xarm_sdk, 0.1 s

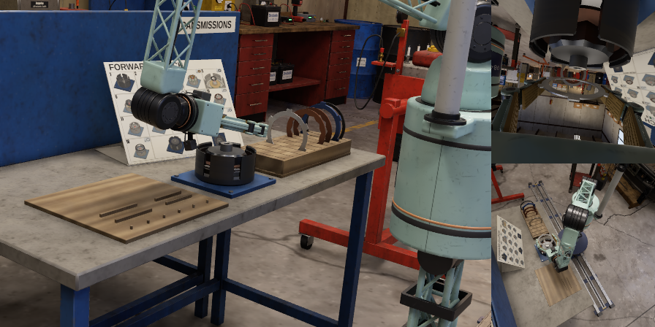R 529 200 138, 0 -97 -25, 100 0 0, 139. Camera -522 1673 535, 55 -79 -27, -81 -59 8
arm.set_servo_cartesian([529.0, 199.7, 138.3, -179.4, 75.7, 90.4])
arm.set_gripper_position(669)

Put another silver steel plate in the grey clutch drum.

arm.set_servo_cartesian([529.2, 225.6, 128.3, -177.4, 85.2, 92.9])
arm.set_gripper_position(629)
